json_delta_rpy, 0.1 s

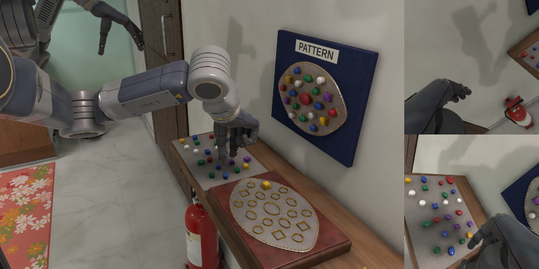R 477 -104 71, -5 -2 -100, 81 59 -5, 9, tips 15 30 124, 15 64 125, 7 43 74, -10 41 66, -21 39 60. L 334 341 232, 0 0 -100, -100 0 0, 96, tips 15 12 123, 21 -106 124, 4 -106 125, -13 -107 122, -28 -104 102. Base. Camera 227 -611 424, 31 83 -47, 93 -37 -4

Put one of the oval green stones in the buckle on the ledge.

{"right": {"position": {"x": -3.3, "y": 8.6, "z": -0.4}, "rotation": {"roll": 0.3, "pitch": -0.1, "yaw": 4.0}}}
